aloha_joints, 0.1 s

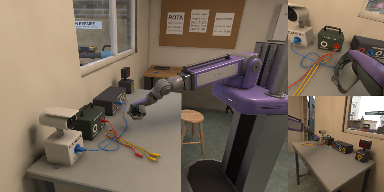R joints -12 79 13 -20 -38 69, 674 116 78, 25 36 -90, 80 -60 -2, 0, tips 17 41 103, 20 52 102, 7 35 83, -8 31 75, -18 32 67. Torso joints 674. Base. Camera 733 864 514, -13 -92 -37, -99 13 3
[-0.207, 1.371, 0.013, -0.351, -0.671, 1.201, 0.00, 0.017, 0.041, 0.103, 0.020, 0.052, 0.102, 0.007, 0.035, 0.083, -0.008, 0.031, 0.075, -0.018, 0.032, 0.067, 0.674, 0.000, 0.000, 0.000]

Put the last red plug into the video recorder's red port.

[-0.200, 1.369, 0.016, -0.241, -0.635, 1.043, 0.00, 0.017, 0.037, 0.105, 0.019, 0.058, 0.103, 0.007, 0.036, 0.084, -0.008, 0.031, 0.076, -0.018, 0.032, 0.068, 0.674, 0.000, 0.000, 0.000]
